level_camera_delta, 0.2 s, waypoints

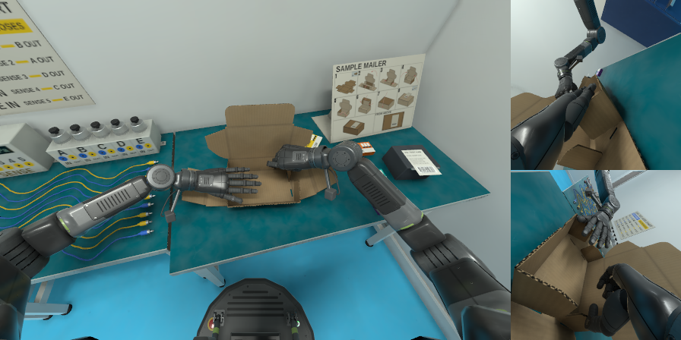R 87 500 400, -20 86 48, -97 -24 1, 17, tips 16 24 106, 17 70 108, 6 43 74, -10 40 66, -21 39 60. L -77 534 330, 43 82 37, -90 39 18, 29, tips 56 -104 74, 27 -144 97, 4 -154 102, -18 -145 98, -40 -124 84. Base. Head 0 47. Camera 569, 0 79 61, 100 0 0

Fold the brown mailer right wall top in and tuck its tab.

R500504502500500501502t501498500i500500499m500500500r500500500l500500499 L499510514480500499501t499500501i500500499m500501501r500500500l501501501 B500500500
